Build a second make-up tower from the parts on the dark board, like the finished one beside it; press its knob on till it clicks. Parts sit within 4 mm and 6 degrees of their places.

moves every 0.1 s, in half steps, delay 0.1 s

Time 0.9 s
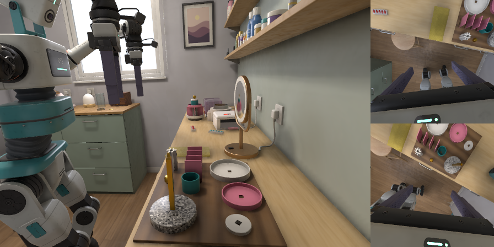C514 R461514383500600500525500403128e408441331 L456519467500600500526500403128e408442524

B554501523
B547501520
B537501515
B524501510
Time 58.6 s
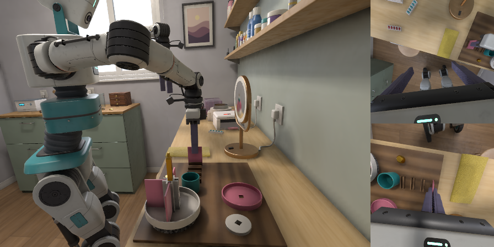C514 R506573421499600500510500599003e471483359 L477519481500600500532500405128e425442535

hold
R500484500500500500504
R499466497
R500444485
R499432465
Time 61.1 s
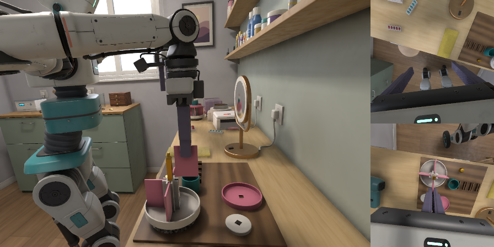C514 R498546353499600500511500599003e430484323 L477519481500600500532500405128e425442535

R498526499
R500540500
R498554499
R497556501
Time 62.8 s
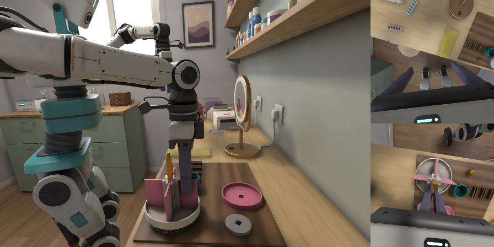C514 R498567353499600500511500599016e431485323 L477519481500600500532500405128e425442535

hold
hold
hold
hold
hold
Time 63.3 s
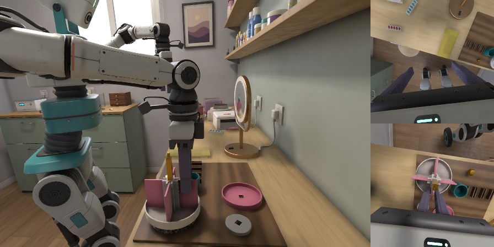C514 R498567353499600500511500599016e431485323 L477519481500600500532500405128e425442535

hold
hold
hold
R500486500
R502468501
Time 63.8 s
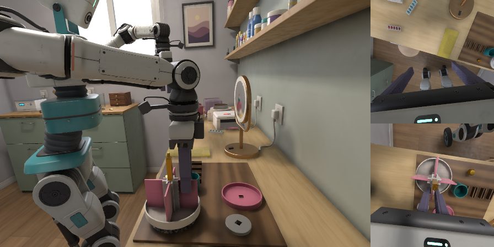C514 R498566353499600500511500599016e431485323 L477519481500600500532500405128e425442535

R507444503
R517428507500498500500
R543446517500490500500
R571476528500484500540
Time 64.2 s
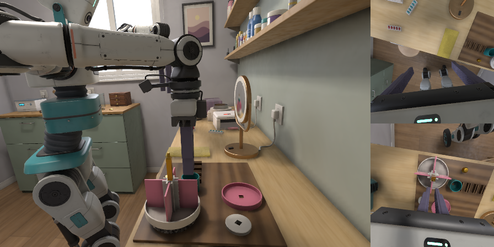C514 R502553355499600500508500600016e434484325 L477519481500600500532500405128e425442535

R586502534500482500540
R589518535500482500540
R589526535499480497540
R588532534499480497540e574498563
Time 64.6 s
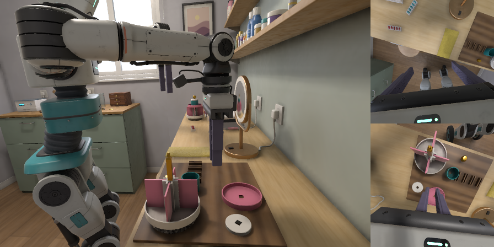C514 R522556363499600500493499600041e452483336 L477519481500600500532500405128e425442535

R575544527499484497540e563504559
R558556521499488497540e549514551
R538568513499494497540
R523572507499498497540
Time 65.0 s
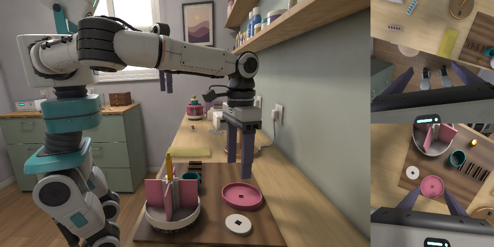C514 R534565368499600500484500599090e463484346 L477519481500600500532500405128e425442535

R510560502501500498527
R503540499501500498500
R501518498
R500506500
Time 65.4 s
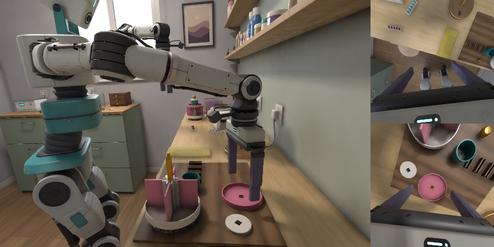C514 R536577368500600500484500599124e466489351 L477519481500600500532500405128e425443535

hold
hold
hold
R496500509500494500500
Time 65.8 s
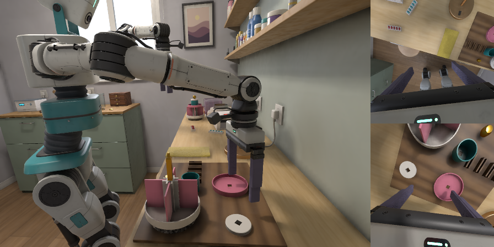C514 R536577368500600500484500599124e466489350 L477519481500600500532500405128e425443535

R491500522500488500500
R487498538500478500500
R483500549500472500500
R485500544500476500500
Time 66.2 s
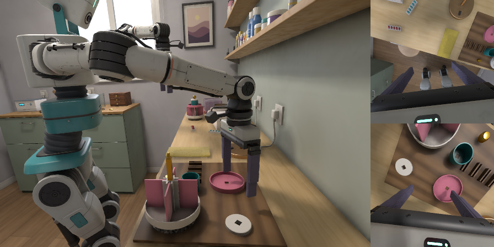C514 R533577376500600500469500595124e466489350 L477519481500600500532500405128e425443535

R491500529500484500500
R495500513
hold
R500500500
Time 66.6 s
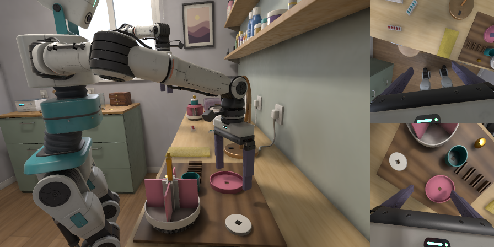C514 R532577380500600500462500593124e466489350 L477519481500600500532500405128e425443535

hold
R499500502
R495500513
R492500527500502500500
R489500532500504500500
R491500529500504500500
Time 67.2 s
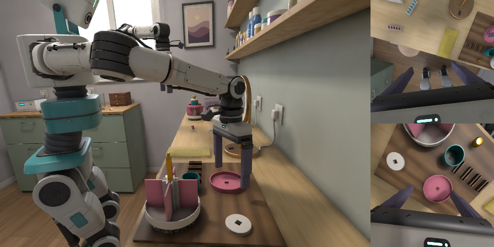C514 R531577383500600500463500593124e466489351 L477519481500600500532500405128e425443535

R493500517
hold
R500500500
hold
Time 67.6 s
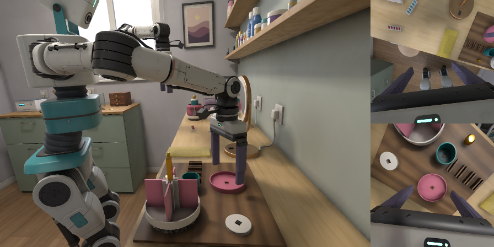C514 R530577387500600500465500594124e466489351 L477519481500600500532500405128e425443535

hold
R500508500
R500520500
R500532500
R500538500
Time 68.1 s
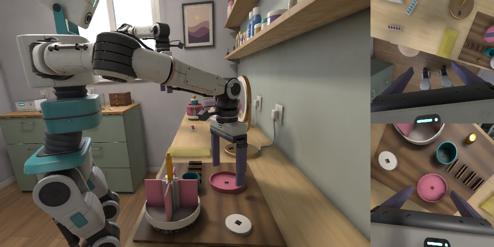C514 R530579387500600500465500593124e467490352 L477519481500600500532500405128e425443535

R500530500
R500520500
hold
hold
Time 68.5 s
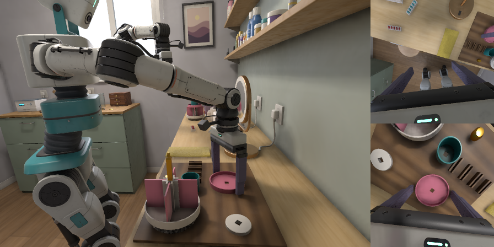C514 R530586387500600500465500594124e467492353 L477519481500600500532500405128e425443535

R498500499502500501482
hold
hold
hold
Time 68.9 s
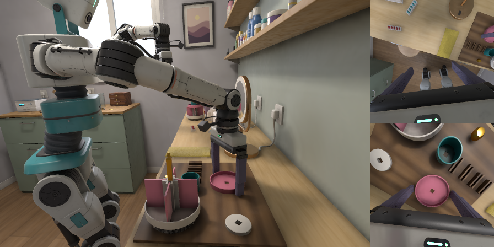C514 R529586387500600501465499594110e467493353 L477519481500600500532500405128e425443535

R500500500497500501496
hold
R500500500500500500500
hold
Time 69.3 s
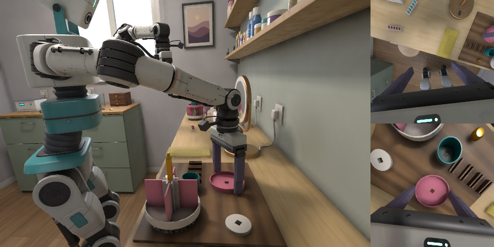C514 R529586387499600500465500594108e468492353 L477519481500600500532500405128e425443535

hold
R500484500500500500504
R500464500
R499436497e494466487
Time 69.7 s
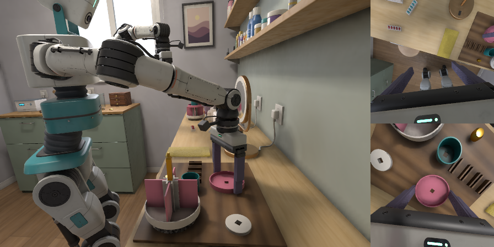C514 R529585387499600500465500594108e467492353 L477519481500600500532500405128e425443535

R495412496e488460480
R484404487
R468406477
R454416465
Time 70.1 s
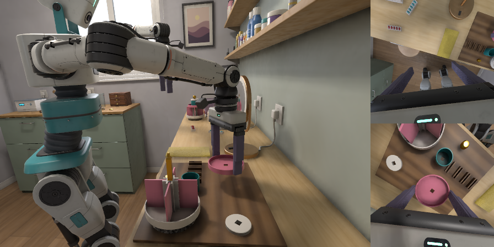C514 R527565384500600500465500594108e462483345 L477519481500600500532500405128e425442535

R445426455499498502500
R434436448499496502500
R429444446499496502500
R428448444501496503500
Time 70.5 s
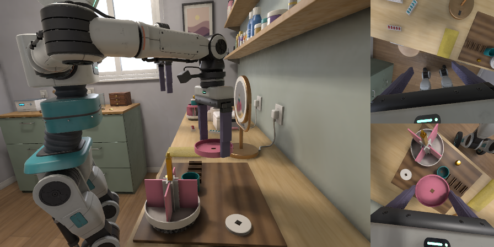C514 R514549374501600500463500593108e448481333 L477519481500600500532500405128e425442535

R429448444
R429448446499498502500
R429452446499496502500
R434474448
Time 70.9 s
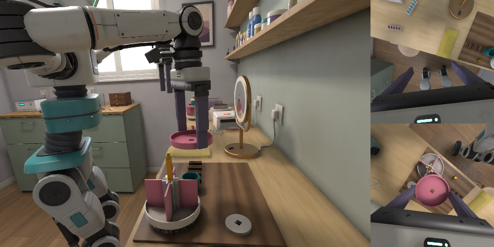C514 R498537362501600500461500592108e432483324 L477519481500600500532500405128e425442535

R443502454499498502500
R465524473e461516491
R488530491e484512498
R498520499
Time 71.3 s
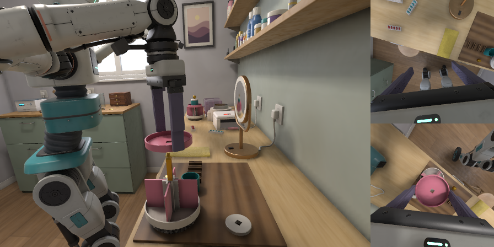C514 R488539354500600500460500592108e423486321 L477519481500600500532500405128e425443535

R500506500
hold
hold
R500510500
